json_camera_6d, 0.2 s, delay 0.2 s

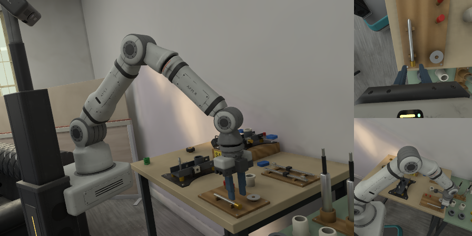R 180 225 824, 14 98 14, 86 -19 47, 32. Base. Camera 417, -14 -98 -13
{"arm": {"position": [0.180, 0.225, 0.824], "rotation": [-0.487, -0.051, 0.872, 0.862, -0.188, 0.470], "gripper": 0.032}, "base": [0.000, 0.000, 0.000]}

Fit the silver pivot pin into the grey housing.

{"arm": {"position": [0.181, 0.225, 0.821], "rotation": [-0.483, -0.049, 0.874, 0.864, -0.188, 0.467], "gripper": 0.032}, "base": [0.000, 0.000, 0.000]}
